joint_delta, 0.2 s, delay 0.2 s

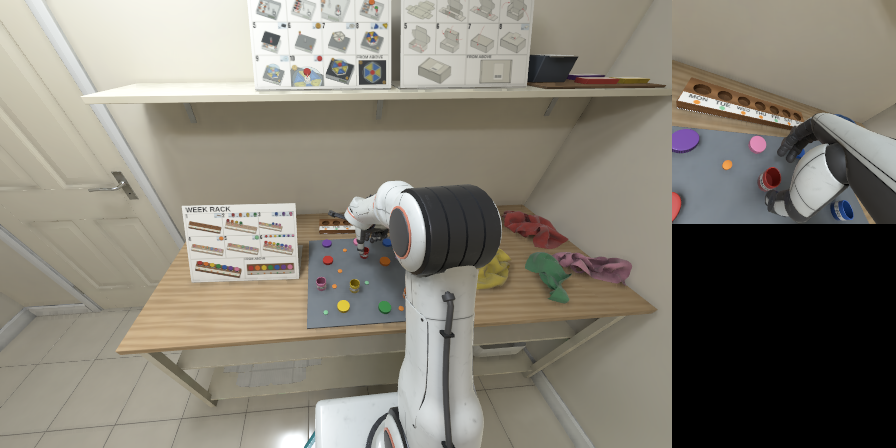R joints -3 21 108 -58 34 68, 690 -35 80, 1 0 -100, 82 -57 1, 61, tips 22 25 177, 33 108 178, 9 108 178, -14 57 94, -30 55 84. Torso joints 458. Base. Camera 27 149 736, 77 -7 -63, -9 -100 0

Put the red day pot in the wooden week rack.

R500504503494495510494t500505500i500496500m500495500r500500500l500500500 B500500500
